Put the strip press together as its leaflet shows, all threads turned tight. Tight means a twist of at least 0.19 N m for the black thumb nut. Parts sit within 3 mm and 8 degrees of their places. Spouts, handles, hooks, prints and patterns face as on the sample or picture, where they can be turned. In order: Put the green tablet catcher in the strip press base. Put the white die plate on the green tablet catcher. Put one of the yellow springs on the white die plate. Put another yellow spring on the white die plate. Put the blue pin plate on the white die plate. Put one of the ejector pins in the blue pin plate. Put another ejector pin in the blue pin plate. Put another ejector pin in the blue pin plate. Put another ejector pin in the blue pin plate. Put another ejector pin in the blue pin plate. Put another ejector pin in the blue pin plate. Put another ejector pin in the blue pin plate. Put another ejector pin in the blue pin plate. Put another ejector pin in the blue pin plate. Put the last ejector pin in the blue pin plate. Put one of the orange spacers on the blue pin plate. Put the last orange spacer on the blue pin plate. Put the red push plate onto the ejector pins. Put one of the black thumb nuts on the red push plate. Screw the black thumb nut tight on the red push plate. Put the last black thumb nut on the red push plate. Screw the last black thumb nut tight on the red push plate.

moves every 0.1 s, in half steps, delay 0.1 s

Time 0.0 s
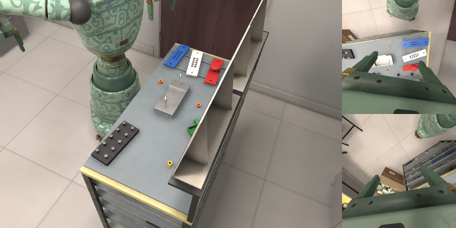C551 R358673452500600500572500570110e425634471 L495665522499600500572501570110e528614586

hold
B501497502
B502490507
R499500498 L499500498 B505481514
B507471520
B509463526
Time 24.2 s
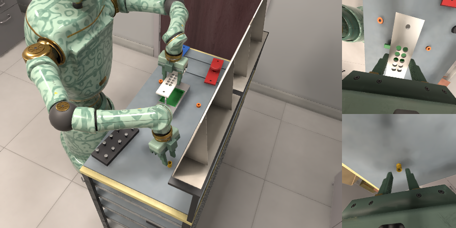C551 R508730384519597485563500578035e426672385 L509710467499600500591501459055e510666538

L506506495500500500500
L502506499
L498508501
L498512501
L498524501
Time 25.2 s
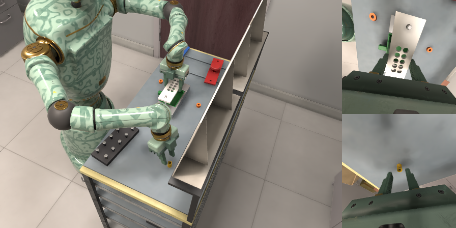C551 R508729384519597485563500578035e426672385 L510722466500600498591499459056e510675538

L500566503
L498548504
L498542504
L500536503503502500510
hold
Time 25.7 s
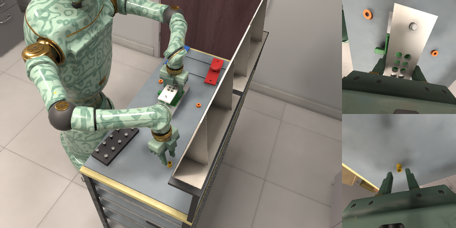C551 R508729384519597485563500578035e426672385 L510727466500600498591499459055e510678538

hold
hold
hold
hold
hold
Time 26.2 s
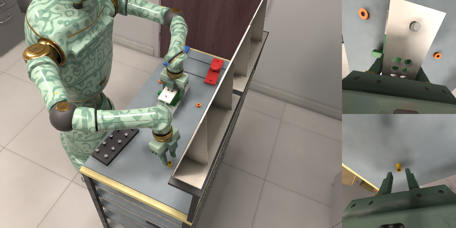C551 R508730384519597485563500578035e426672385 L510731466500600499591500458065e510681538

L498498501
hold
hold
hold
L498486501
L500474500
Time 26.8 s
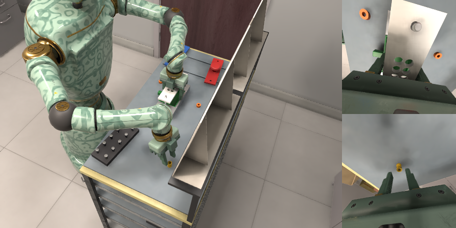C551 R508730384519597485563500578035e425672385 L510731466499600499591500458065e510680538

L500464500
L498458501e499480498
L498456501
L500460500
L500468500
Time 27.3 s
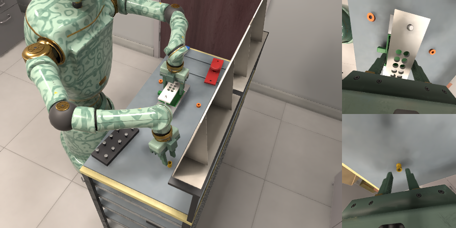C551 R508730384519597485563500578035e426671385 L510720466500600499591500458065e510673538

L498478501
hold
hold
L500500500
hold
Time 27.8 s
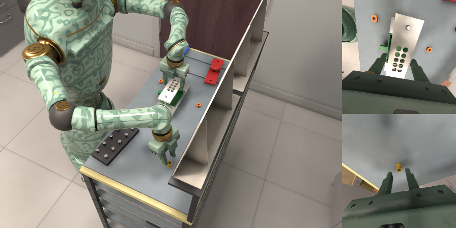C551 R508730384519597485563500578035e426671385 L510717466500600500591500458065e510671538

L498498501500500500483
L498498501
hold
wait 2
L500498500500500500490
hold
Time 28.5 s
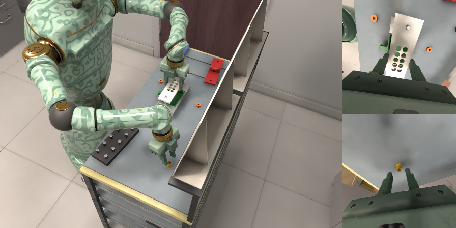C551 R508730384519597485563500578035e426671385 L510717466499600500591500458055e510671538

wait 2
L498500501
hold
L498504501
L500506500
L500510500
L500500500
hold
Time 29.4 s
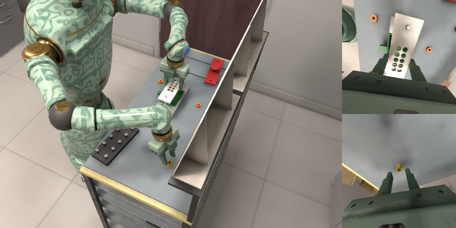C551 R508729384519597485563500578035e426672385 L510717466500600500591500458055e510671537

hold
hold
hold
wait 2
L498496501
L497496500
